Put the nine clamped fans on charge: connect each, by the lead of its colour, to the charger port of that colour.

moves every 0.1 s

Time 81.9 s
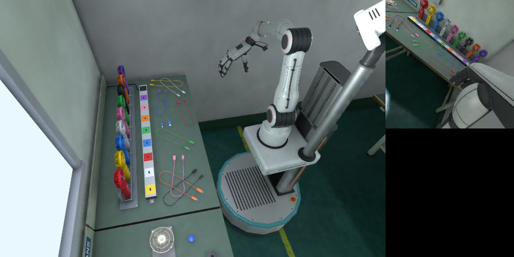C550 R566729553500600499403499475137t521485675i530648677m506649678r482650673l460647646e609628471

R500499499
Ri499500500m500498500
Ri497500500m500473498r500485502l500497502
Ri494500500m501437479r501441491l502469509
Ri493500499m502423446r502416458l509424494
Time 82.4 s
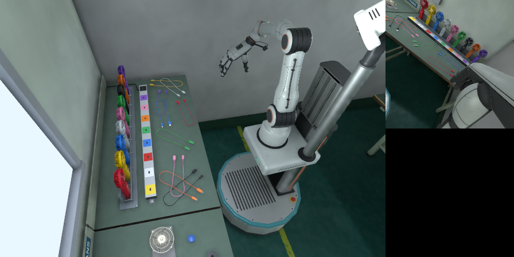C550 R566728553500600499403499475134t521485675i528648677m506632677r482640674l460645647e609628471

Rm503445439r503429424l510414454
Rm502477457r502468434l507445436
Rr501494466l501486451
Rm500498491r501500492l500501481
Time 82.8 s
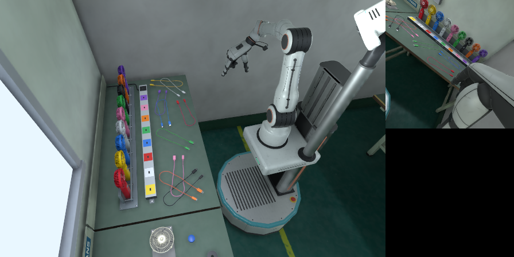C550 R566728553500600499403499475097t521484675i522643678m509562613r485557599l470553599e609628471

Rm500500493r501500497l501500496
Rl501500497
R500501499l501500497
R501502499500501499500
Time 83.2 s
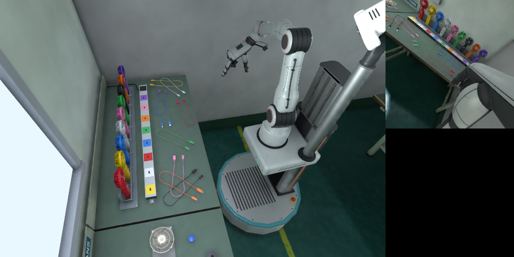C550 R566729553500600499403499475097t521484675i522643678m509562605r486557594l470555587e609628471

R501502498499501498500l500500498
R502502498499501497500
R503504498499502496500l500501498
R503505498499502496500
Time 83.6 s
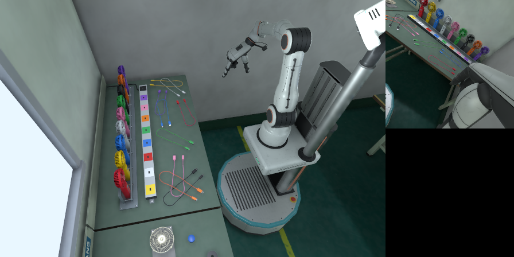C550 R568730553504600498403503477097t521484675i522643678m509562605r486557594l470555585e608629471

R503506498499502495500
R505507498499503494500
R506508498499504493500
R506508498500504493500
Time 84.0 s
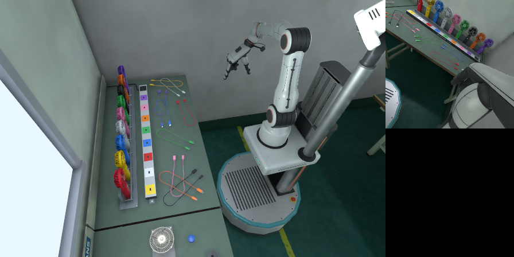C550 R570734552513599495402512482097t521484675i522643678m509562605r486557594l470556585e608629471

R506509498500504493500
R507509498500505492500
R507509499500505491500
R508509499500505491500
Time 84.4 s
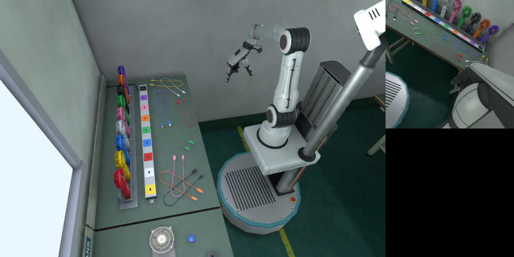C550 R574738552524597493403523489097t521484675i522643678m509562605r486557594l470556585e607629471

R508510500501506491500
R508510501501507490500
R508509502502506490500
R508509503503506490500
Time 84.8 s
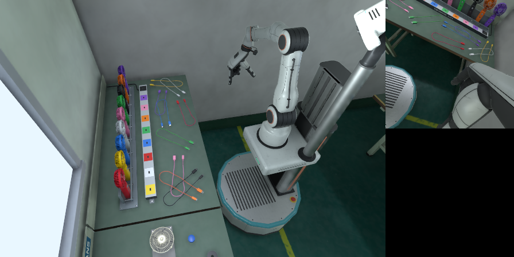C550 R579742552538592491407538498097t521484675i522643678m509562605r486557594l470556585e606629472

R507509503504507490500
R507508504505507491500
R507508505506507491500
R505507507507507491500
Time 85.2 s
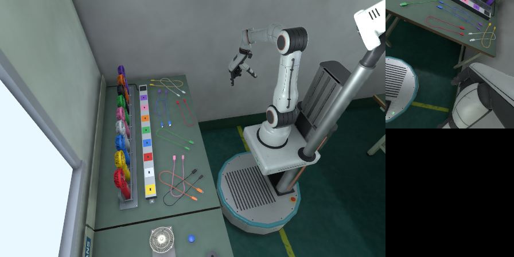C550 R583746555550586492414550511097t521484675i522643678m509562605r486557594l470556585e604629472

R504507508507507491500
R502506509508507492500
R501506510509507493500
R499505510510506494500
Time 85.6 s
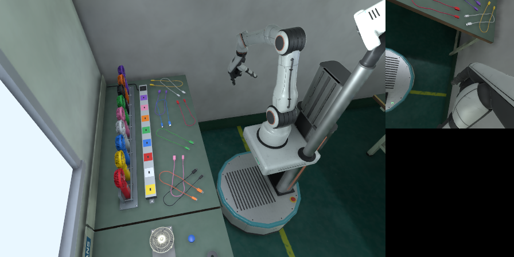C550 R585749559559580495424559527097t521484675i522643678m509562605r486557594l470556585e602629472

R497504511511506496500
R494503512512506497500
R492503513512505498500
R489503513512504499500
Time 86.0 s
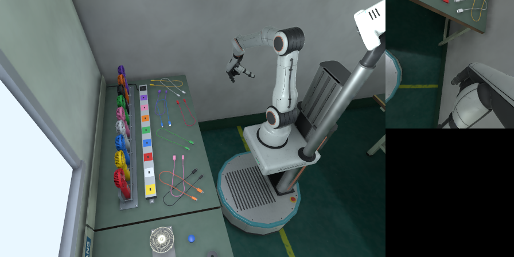C550 R583751565564577501430557544097t521484675i522643678m509562605r486557594l470556585e601629472

R486502513513503500500
R483502512513503501500
R480502511512502503500
R476501511511501505500
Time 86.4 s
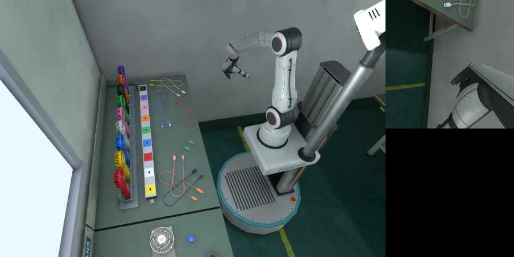C550 R575752572563577512432546557097t521484675i522643678m509562605r486557594l470556585e599630472

R473501509511501506500
R471502506511500507500
R468502504510499509500
R465501501508498510500
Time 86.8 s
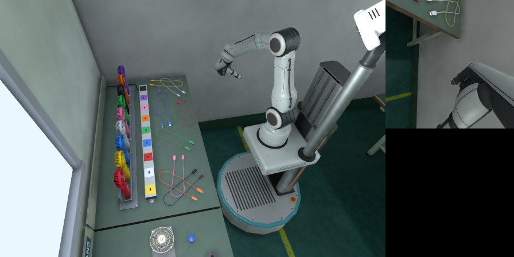C550 R564753576556580522430532563097t521484675i522643678m509562605r486557594l470556585e596630471

R463502498506497511500
R462503494505496512500
R460504490503496512500
R459504486502496512500
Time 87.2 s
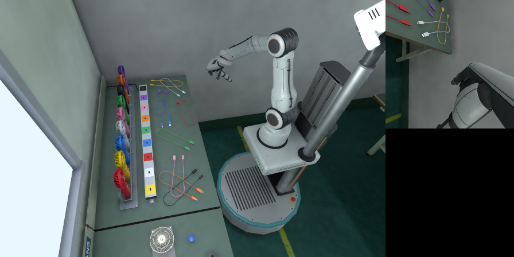C550 R544755574539587531423513562097t521484675i522643678m509562605r486557594l470556585e594630470

R459505482500495513500
R460506478498495513500
R461507474496495512500
R462507470494494512500
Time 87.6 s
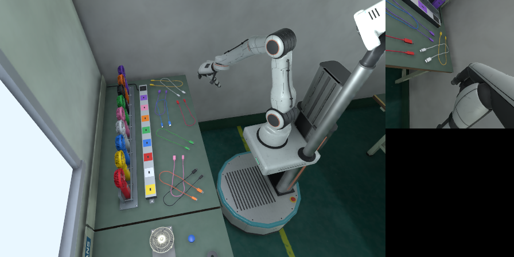C550 R525758565521593531417500556097t521484675i522643678m509562605r486557594l470556585e592630469

R465507467493494511500
R467508463492494510500
R469509459490494510500
R469509456488492509500
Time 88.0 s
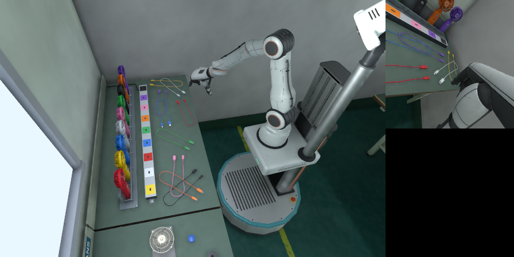C550 R509762549504598521413493550097t521484675i522643678m509562605r486557594l470556585e590630468

R467509450487490507500
R462508440485485506500
R459504437486481505500
R460500441489478504500
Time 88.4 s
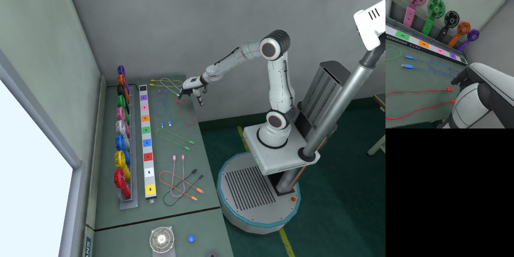C550 R495765527495600504406494535097t521484675i522643678m509562605r486557594l470556585e586632468

R462497445491475503500
R467495448492474503500
R472495449493475503500
R478495451494476502500
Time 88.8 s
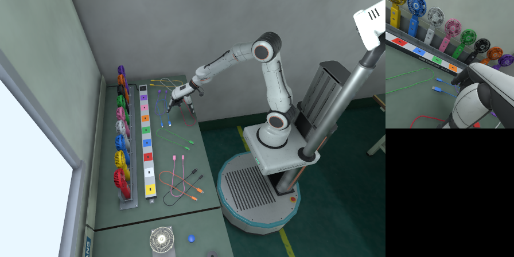C550 R478764499494599489400493495097t521484675i522643678m509562605r486557594l470556585e578635469

R483495452495476502500
R488496455495477501500
R492497458495478500500
R496497461495478500500
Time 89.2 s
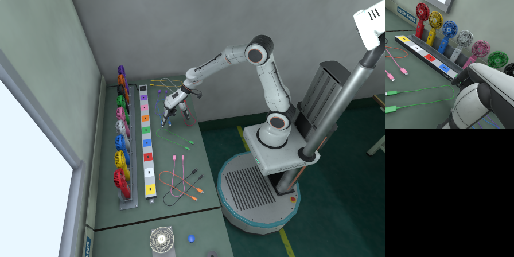C550 R473763478500598482408492461097t521484675i522643678m509562605r486557594l470556585e571638469

R500498463495479499500
R503498466496480498500
R505498469496481498500
R506498473496483498500
